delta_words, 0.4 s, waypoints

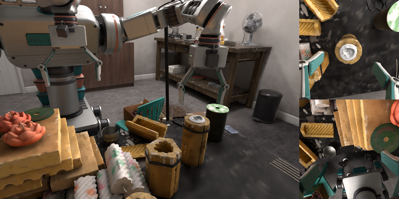R -247 184 584, 0 100 0, -89 0 -46, 144. L 176 230 561, 0 100 0, 100 0 7, 120. Camera 1071, 1 38 93, 100 -2 0

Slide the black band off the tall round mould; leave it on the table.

R right 0 L down 11 away 1 tipright 1 close 4
